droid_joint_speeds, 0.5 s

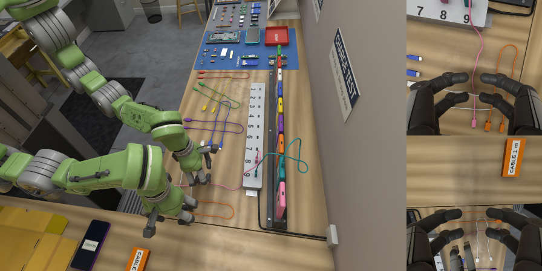R joints 2 -9 91 34 111 159 -71, 516 -215 157, 0 0 -100, -100 1 0, 35, tips 18 -26 131, 18 26 130, -18 26 130, -18 -26 130. L joints -31 6 63 40 130 120 -94, 560 -47 82, 24 3 -97, 13 -99 0, 16, tips 18 16 130, 18 -16 131, -18 -16 131, -18 16 131. Torso joints 672. Base. Camera 712 -396 756, -21 58 -78, 98 17 -14

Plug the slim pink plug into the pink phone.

[-0.01, 0.00, 0.00, 0.00, 0.00, 0.00, 0.00, 0.72, 0.000, 0.000, 0.000, 0.000, 0.000, 0.000, 0.000, 0.000, 0.000, 0.000, 0.000, 0.000, 0.03, -0.05, -0.20, 0.08, 0.17, -0.27, 0.15, 0.88, 0.000, 0.000, 0.000, 0.000, 0.000, 0.000, 0.000, 0.000, 0.000, 0.000, 0.000, 0.000, 0.000, 0.000, -0.001, -0.001]
